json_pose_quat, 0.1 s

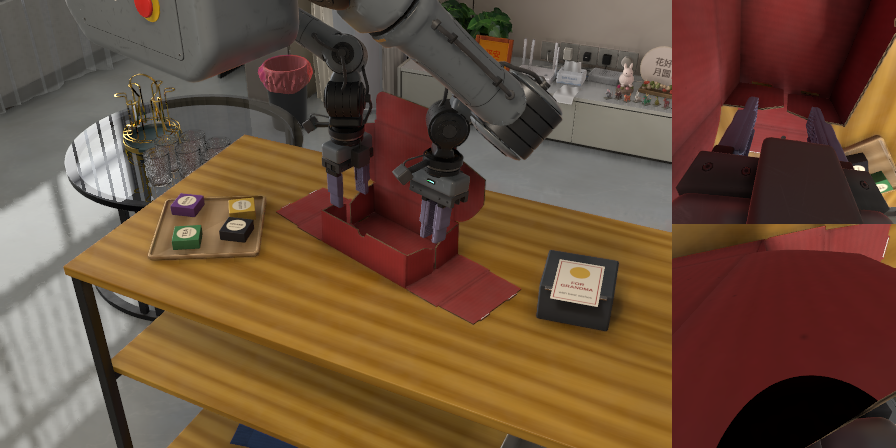R 370 -139 99, -15 1 -99, -4 -100 0, 17. L 395 93 81, 1 0 -100, -100 5 -1, 60. Base. Camera -628 -902 933, 59 60 -54, 69 -72 -4
{"right": {"position": [0.370, -0.139, 0.099], "rotation": [0.001, -0.997, 0.018, 0.074], "gripper": 0.017}, "left": {"position": [0.395, 0.093, 0.081], "rotation": [0.003, -0.691, 0.723, -0.003], "gripper": 0.060}, "base": [0.000, 0.000, 0.000]}

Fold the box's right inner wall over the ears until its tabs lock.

{"right": {"position": [0.370, -0.155, 0.099], "rotation": [-0.001, -1.000, 0.010, 0.001], "gripper": 0.015}, "left": {"position": [0.393, 0.093, 0.070], "rotation": [-0.001, -0.689, 0.724, 0.001], "gripper": 0.062}}
